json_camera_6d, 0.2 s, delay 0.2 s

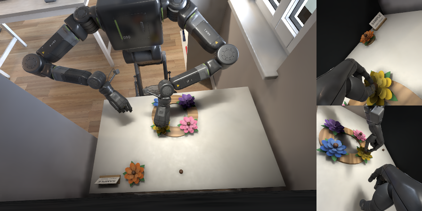R -182 13 896, 12 48 87, 77 51 -39, 32, tips 15 14 124, 15 79 125, 7 43 74, -10 40 66, -22 39 59. L 13 99 869, 12 48 87, 29 -85 43, 0, tips 16 -38 123, 17 -55 124, 6 -45 63, -10 -43 56, -22 -42 51. Base. Camera 868, -12 -48 -87
{"right": {"position": [-0.182, 0.013, 0.896], "rotation": [0.628, -0.714, 0.308, 0.768, 0.508, -0.389], "gripper": 0.032, "thumb": [0.015, 0.014, 0.124], "index": [0.015, 0.079, 0.125], "middle": [0.007, 0.043, 0.074], "ring": [-0.010, 0.040, 0.066], "little": [-0.022, 0.039, 0.059]}, "left": {"position": [0.013, 0.099, 0.869], "rotation": [-0.949, -0.204, 0.239, 0.292, -0.852, 0.434], "gripper": 0.000, "thumb": [0.016, -0.038, 0.123], "index": [0.017, -0.055, 0.124], "middle": [0.006, -0.045, 0.063], "ring": [-0.010, -0.043, 0.056], "little": [-0.022, -0.042, 0.051]}, "base": [0.000, 0.000, 0.000]}

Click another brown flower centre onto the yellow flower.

{"right": {"position": [-0.182, 0.013, 0.896], "rotation": [0.628, -0.715, 0.308, 0.768, 0.508, -0.389], "gripper": 0.032, "thumb": [0.015, 0.015, 0.124], "index": [0.015, 0.079, 0.125], "middle": [0.007, 0.044, 0.074], "ring": [-0.010, 0.040, 0.066], "little": [-0.021, 0.039, 0.058]}, "left": {"position": [0.030, 0.128, 0.820], "rotation": [-0.950, -0.202, 0.240, 0.291, -0.854, 0.432], "gripper": 0.016, "thumb": [0.015, -0.024, 0.124], "index": [0.015, -0.069, 0.125], "middle": [0.006, -0.044, 0.070], "ring": [-0.010, -0.041, 0.063], "little": [-0.021, -0.040, 0.057]}, "base": [0.000, 0.000, 0.000]}
